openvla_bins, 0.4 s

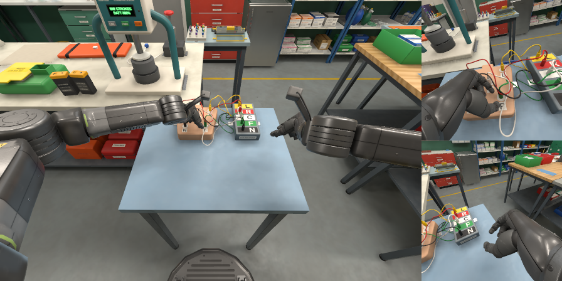R 209 -32 546, -41 22 89, 72 -53 46, 11, tips 15 28 125, 15 65 125, 7 43 74, -10 40 66, -21 39 59. L -42 -71 704, 41 50 76, 26 74 -62, 12, tips 15 -28 124, 15 -66 125, 6 -44 73, -10 -40 66, -21 -39 59. Base. Head 0 49. Camera 558, 0 -65 -76

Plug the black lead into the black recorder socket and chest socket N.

128 128 128 128 128 128 30 128 128 128 128 128 128 128 128 128 128 128 128 128 128 128 101 137 87 132 121 109 31 128 128 128 128 128 128 128 128 129 128 128 128 128 128 128 128 128 128 128 128
